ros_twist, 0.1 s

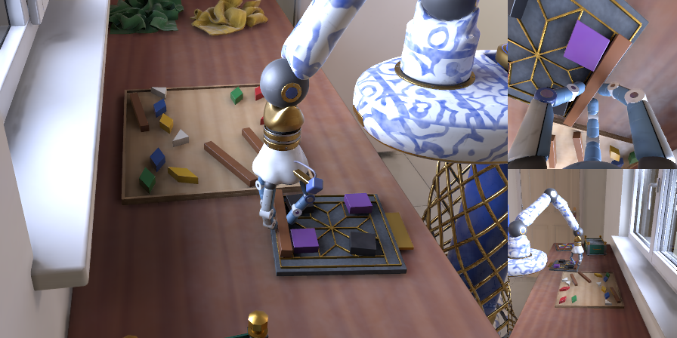R 432 243 34, -1 1 -100, 99 -12 -1, 21, tips 0 -21 147, 15 10 146, -14 10 145. Base. Camera 640 1050 667, -17 -82 -54, -98 18 3

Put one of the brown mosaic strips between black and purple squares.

twist: {linear: {x: 0.009, y: -0.003, z: -0.003}, angular: {x: 0.00, y: 0.00, z: 0.00}}
gripper: {position: 0.006}
thumb: {thumb_x: 0.000, thumb_y: 0.000, thumb_z: 0.000}
index: {index_x: 0.000, index_y: 0.000, index_z: 0.000}
middle: {middle_x: 0.000, middle_y: 0.000, middle_z: 0.000}
cmd_vel: {linear: {x: 0.000, y: 0.000}, angular: {z: 0.00}}
